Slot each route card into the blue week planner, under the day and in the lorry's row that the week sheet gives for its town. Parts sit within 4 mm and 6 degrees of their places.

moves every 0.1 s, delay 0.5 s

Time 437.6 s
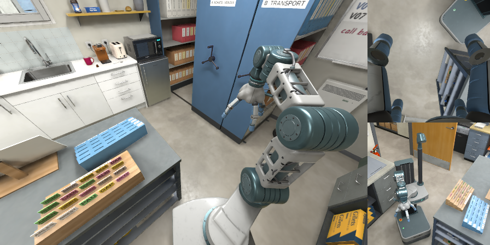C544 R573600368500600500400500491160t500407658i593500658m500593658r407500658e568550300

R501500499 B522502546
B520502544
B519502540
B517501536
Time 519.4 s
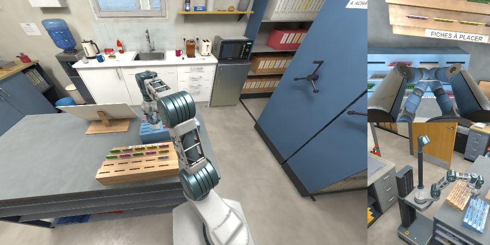C544 R456631389500600500415500553003t500489656i511500656m500511657r489500657e494560328

R500509500
R500508500
R500509500
R500511500
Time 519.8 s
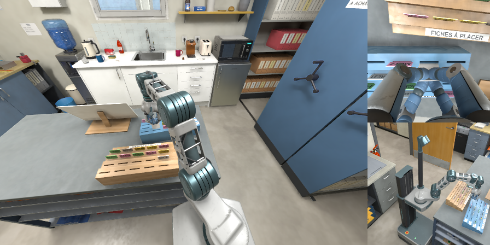C544 R456631389500600500415500553003t500489656i511500656m500511657r489500657e494560328

R501514500
R501516500
R501516500
R500514500
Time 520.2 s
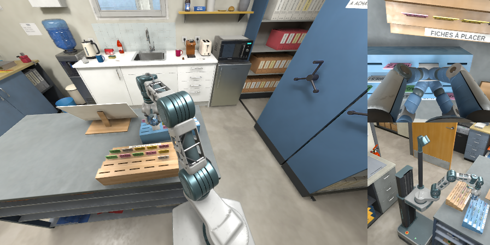C544 R456635389500600500415500553003t500489656i511500656m500511657r489500657e494561328

R500510500
R500506500
R500503500
hold
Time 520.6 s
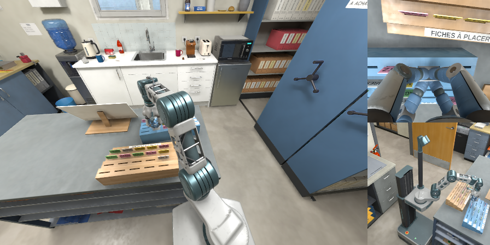C544 R456641389500600500415500553003t500489656i511500656m500511657r489500657e494561329

hold
R500499500t500506497i490500495m500490495r510500494
Rt500502499i497500498m500496498r504500498
R500498500t500499500i501500500m500501500r499500500
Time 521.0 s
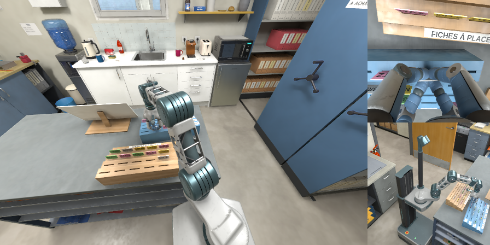C544 R456645389500600500415500553003t500489656i511500656m500511657r489500657e493562329

R500497500t500497500i503500500m500503500r497500500
R500492500t500495500i505500500m500505500r495500500
R501486499t500493500i507500500m500507500r493500500
R503481492t500494500i507500500m500507500
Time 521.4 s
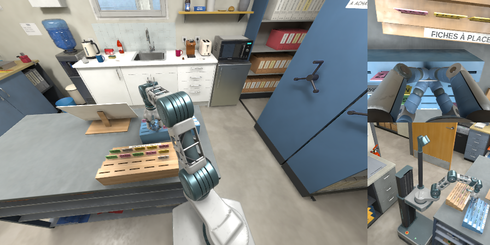C544 R456645389500600500415500553003t500489657i511500656m500511657r489500657e493562329

R506481482500501500500i503500500m500504500
R511485467500502500500i501500501e510483468
R516492454500503500500t500500501
R518497447499503500500
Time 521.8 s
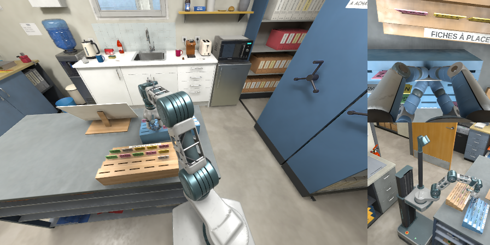C544 R456642389500600500415500553011t500485657i515500657m500515657r485500657e494561329

R519501446499503499500
R519503447499503499500
R519505446499504500500
R518507449499503500500
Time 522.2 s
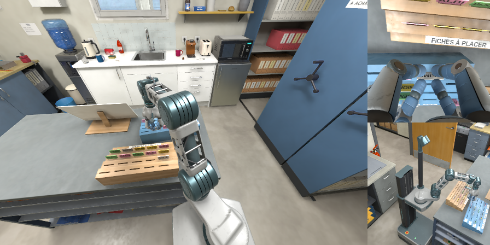C544 R459636379500600501416499555021t500480657i520500657m500520657r480500657e498554316

R516509455499502499500
R511510468499501499500
R506510482
R503506493
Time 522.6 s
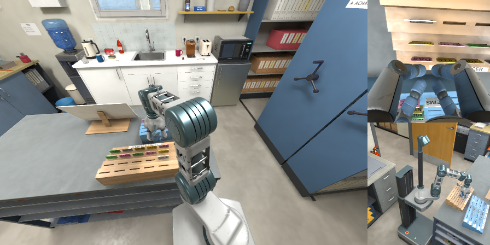C544 R467636356500600501419499559021t500480658i520500658m500520657r480500657e508550297

hold
R500500499
R500500500
hold
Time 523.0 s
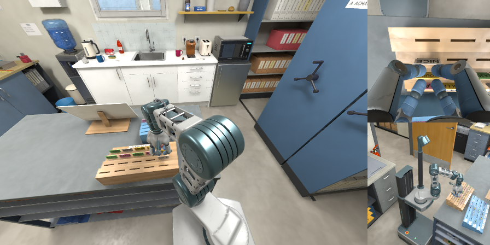C544 R473640340500600501421499561021t500480658i520500658m500520657r480500657e514551285

R500503500
R500508500
R500512500
R500514500
R501513500t500506500i495500500m500496501r504500501
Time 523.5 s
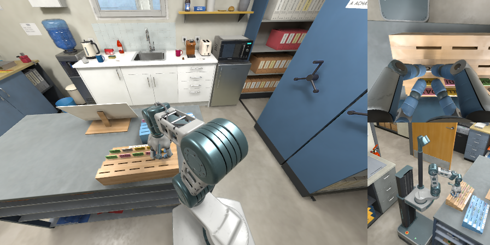C544 R473641339500600500421500561021t500480658i520500658m500520657r480500657e514551285

R500509500
R500506500t500506499i494500499m500496500r505500500
Rt500506500i494500500m500494500r506500500
R500501500t500505500i495500500m500494500r506500500
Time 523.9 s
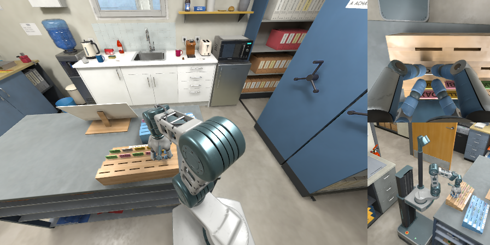C544 R473645339500600500421500561021t500480658i520500658m500520657r480500657e513550287

Rt500505500i495500500r505500500
R500497500t500500499m500500499r500500499
R500491500t500505497i493500496m500493496r507500496
R500479500t500509495i488500493m500487493r513500493
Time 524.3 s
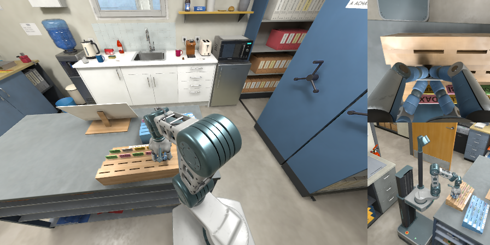C544 R473648339500600500421500561009t500487657i514500657m500515658r485500658e512550288

R501465500t500512494i485500491m500483491r517500491
R502458505i485500491
R504460514m500486492
R508469528500499500500
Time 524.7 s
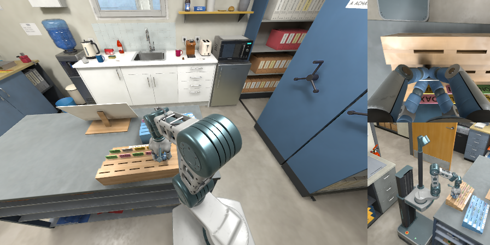C544 R473647339500600500421500561006t500488658i512500658m500513658r487500658e513550287

R512478541501499500500
R515487550502499500500
R516493553502498500500
R516497554502498500500
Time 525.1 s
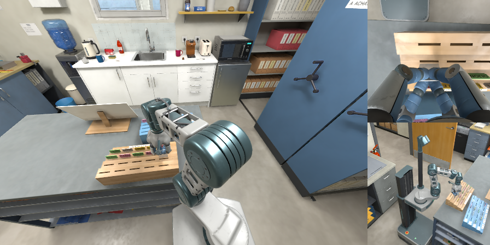C544 R474631341500600500421499561003t500490657i511500657m500511657r489500657e516551284

R516499554502498500500
R516500554502498500500
R515499554503498500500
R515499554503499501500
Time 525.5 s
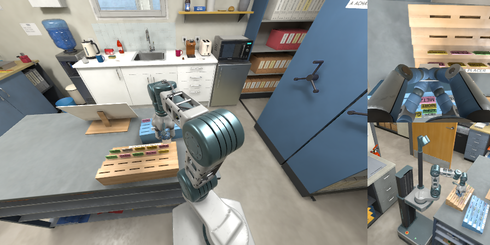C544 R479624360500600502419498559003t500490657i511500657m500511657r489500657e514550296

R515499554503499501500
R516499554503498500500
R516499553503498500500
R515500553502498501500
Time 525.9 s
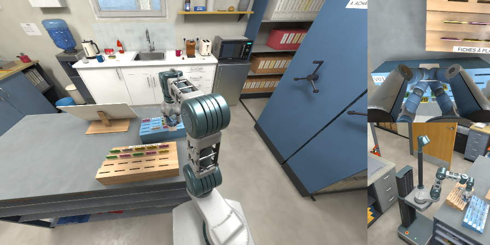C544 R486624383500600504418497557003t500490657i511500657m500511657r489500657e513551314

R516502554502498501500
R515509552503499500500
R513519547i486499492r515499492
R509529538502499500500
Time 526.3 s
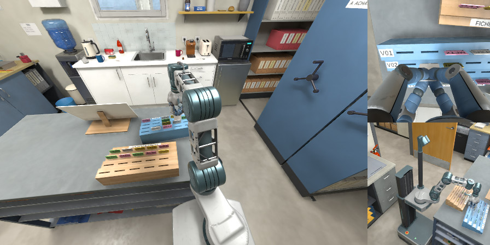C544 R493623405499600507416496555003t500490657i511500657m500511657r489500657e513557332

R507539526
R504537515
R501527506
R500515502i486499492r515499491
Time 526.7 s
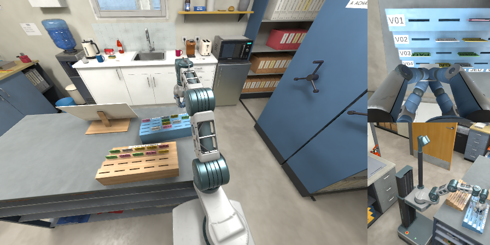C544 R499627427499600509416494553003t500490657i511500657m500511657r489500657e515571351

Ri486499492m501486492r515499491
Rt500511494i486499492m501486492r515499491
Ri486499492m501486492r515499492
Ri486499492m501486492r515499492
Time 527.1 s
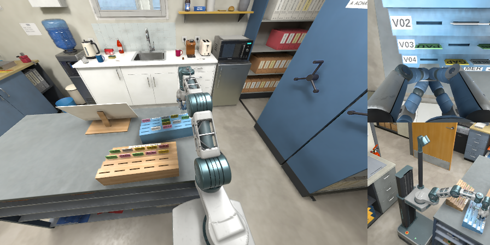C544 R501641434498600509415494552003t500490657i511500657m500511657r489500657e516578357

R500501500i486498492m501486492r515498492
R500505499500501500500i486498492m501486492r515498491
R501508499i486498492m501486492r515498491
R501508499i486498492m501486492r515498491
R501508500i486498492m501486492r515498492
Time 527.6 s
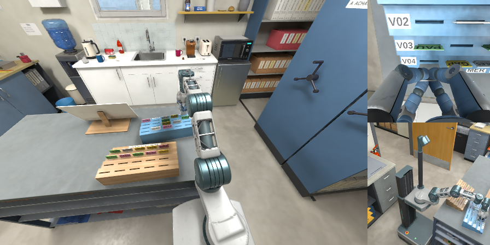C544 R501643434498600510415493552003t500490657i511500657m500511657r489500657e516578357

R500509501i487498492m501486492r515498492
R499511503i487498492m501486492r515498492
R499514504i486498492m501486492r515498491
R499516504i486498492m501486492r515498491
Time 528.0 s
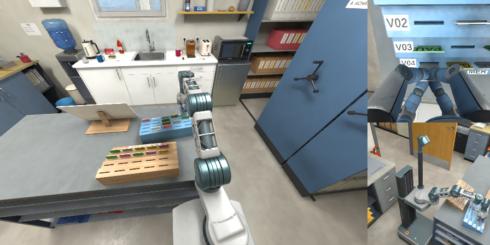C544 R501645434498600510416494553003t500490657i511500657m500511657r489500657e516578357

R500515503i487498493m501486493r515498492
R500514501i487498493m501486492r515498492
R500510500i487498493m501486492r515498492
R500507500i486498492m501486492r515498491
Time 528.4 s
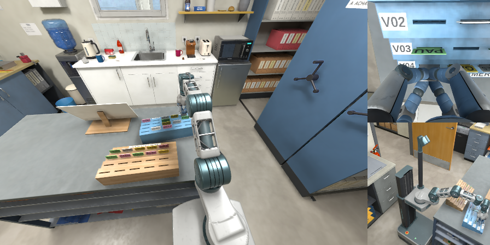C544 R501650435498600509416494553003t500490657i511500657m500511657r489500657e516579358

Ri486498492m501486492r515498491
Ri487498493m501486492r515498491
Ri487498493m501486492r515498492
Ri487498493m501486492r515498492
